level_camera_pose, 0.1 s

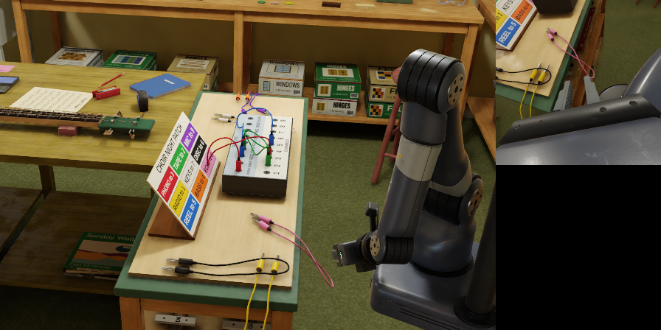R 240 898 1179, -28 64 72, 93 0 36, 24. Base. Camera 998, 1 49 87, 100 -2 0
R560725545472564572593500536024 B500500500

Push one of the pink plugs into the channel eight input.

R560724545 B521441550
